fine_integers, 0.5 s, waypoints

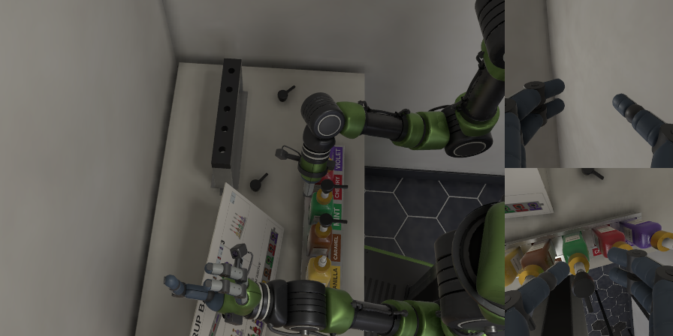R 357 -84 283, 3 -18 -98, 9 -98 18, 40, tips 0 -29 145, 12 27 147, -12 28 147. L 460 323 735, 45 12 88, 85 23 -47, 50, tips 0 34 146, 12 -33 147, -12 -33 147. Base. Camera 311 484 1548, 13 -39 -91, -96 -29 -1
35741,-8445,28272,29592,1447,303,3961,0,-2887,14523,1152,2746,14672,-1151,2821,14657,45995,32251,73548,-4177,3198,-12813,4982,0,3385,14552,1151,-3310,14652,-1152,-3304,14691,0,0,0

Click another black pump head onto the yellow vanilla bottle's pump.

44568,-11492,15902,27653,9101,2510,3998,0,-2935,14588,1152,2780,14679,-1151,2910,14678,45994,32255,73547,-4173,3191,-12815,5035,0,3411,14556,1152,-3327,14669,-1151,-3353,14692,10,-2,1
